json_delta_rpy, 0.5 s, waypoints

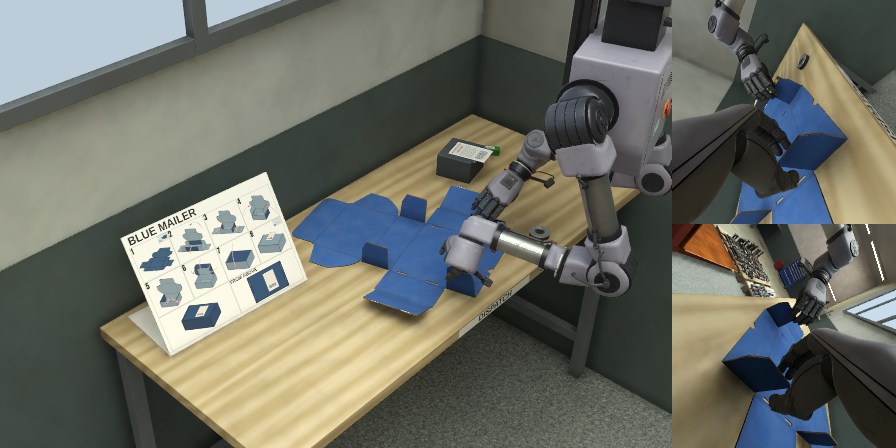R 302 -131 70, 42 15 -89, 2 98 18, 30, tips 15 25 125, 22 69 125, 5 70 125, -13 70 122, -33 70 109. L 302 125 69, 43 -15 -89, -2 98 -17, 30, tips 15 -24 124, 22 -69 125, 5 -69 125, -13 -70 121, -33 -70 110. Base. Camera -286 1792 1451, 39 -71 -58, -88 -48 -1

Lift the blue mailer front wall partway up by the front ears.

{"right": {"position": {"x": -0.1, "y": 0.2, "z": -0.2}, "grip": 0.11, "thumb": {"thumb_x": 0.1, "thumb_y": 10.4, "thumb_z": 0.0}, "index": {"index_x": -1.4, "index_y": -10.7, "index_z": 0.1}, "middle": {"middle_x": 0.0, "middle_y": -9.7, "middle_z": 0.0}, "ring": {"ring_x": 0.4, "ring_y": -9.5, "ring_z": 0.0}, "little": {"little_x": 1.9, "little_y": -9.5, "little_z": 0.0}}, "left": {"position": {"x": -0.1, "y": -0.1, "z": 0.0}, "grip": 0.18, "thumb": {"thumb_x": 0.1, "thumb_y": -5.5, "thumb_z": 0.0}, "index": {"index_x": -0.3, "index_y": 7.5, "index_z": 0.0}, "middle": {"middle_x": 0.0, "middle_y": 7.6, "middle_z": 0.0}, "ring": {"ring_x": 0.4, "ring_y": 9.5, "ring_z": 0.0}, "little": {"little_x": 2.0, "little_y": 10.7, "little_z": 0.0}}}
